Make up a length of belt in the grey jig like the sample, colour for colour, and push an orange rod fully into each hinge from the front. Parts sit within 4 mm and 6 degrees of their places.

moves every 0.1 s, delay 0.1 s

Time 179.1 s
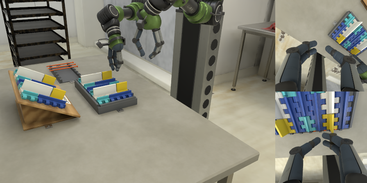C525 R471597518500600499451501587008t500487644i512513646m488513646e506538608 L506566465500600500412500548022t500520645i512481647m488481647e572537521

R432498552
R432499553
R432500553
R432500553
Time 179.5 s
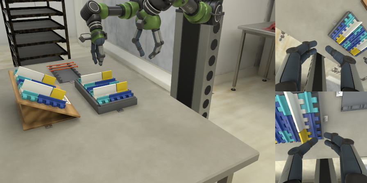C525 R449596534501600499451501587015t500483646i512515647m488516646e503538610 L506566465500600500412500548022t500520645i512481647m488481647e572537521

R432500553
R432500553
R432503553
R433508552
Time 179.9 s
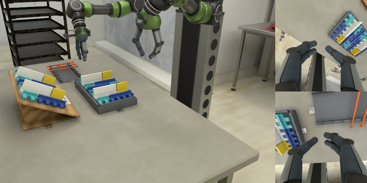C525 R427596552500600499451501587016t500483646i512515647m488516646e494536608 L506566465500600500412500548022t500520645i512481647m488481647e572537521

R441517546
R454527537
R470530525
R485525514
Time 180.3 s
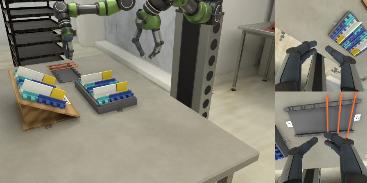C525 R406601567501600499451501587016t500483646i512515647m488516646e479533608 L506566465500600500412500548022t500520645i512481647m488481647e572537521

R494517506
R499509502
R501505500
hold
